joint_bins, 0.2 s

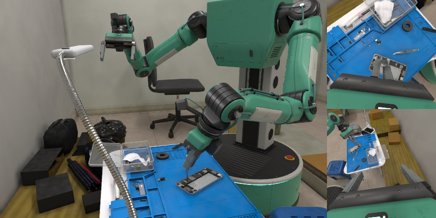R joints 34 47 -11 118 -108 83 -11, 593 -278 329, 54 50 -68, 73 -67 8, 110. L joints 41 13 -15 69 46 -97 -70, 712 188 72, 6 -45 -89, -99 -10 -2, 9. Torso joints 387. Camera 1198 578 410, -68 -68 -28, -70 71 -3

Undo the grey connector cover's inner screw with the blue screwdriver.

128 128 128 128 128 128 128 255 128 128 128 127 127 129 130 1 128
